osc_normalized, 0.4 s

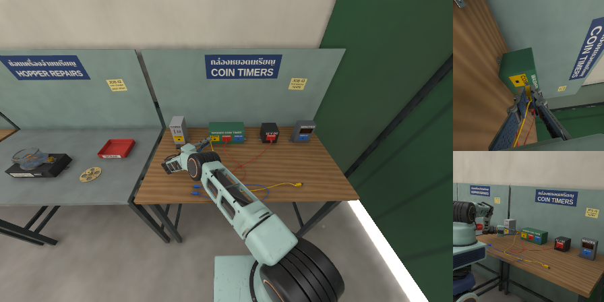R 721 234 83, 76 -65 -7, 9 0 100, 13. Base. Camera 2 133 705, 71 -1 -70, -2 -100 0

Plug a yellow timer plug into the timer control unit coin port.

[0.102, -0.118, -0.182, -0.001, 0.013, -0.003, 1.00, 0.000, 0.000, 0.000]
